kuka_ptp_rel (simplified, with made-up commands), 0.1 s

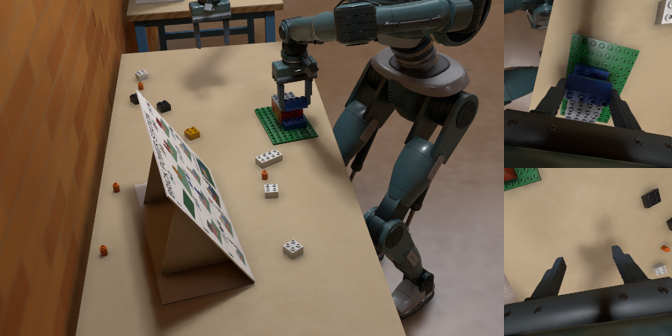R joints 105 82 -104 116 -88 90 -36, 372 -379 170, 0 0 -100, 94 -34 0, 71. L joints 99 -2 -112 104 -86 66 -6, 309 -72 82, -1 0 -100, 94 -33 0, 63. Torso joints 332. Base. Camera 1271 1176 977, -45 -69 -58, -82 57 -4

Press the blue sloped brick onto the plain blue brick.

L: PTP_REL {A1 0.01, A2 -0.03, A3 0.01, A4 0.02, A5 0.00, A6 0.00, A7 0.06}
L: GRIP(54.0)
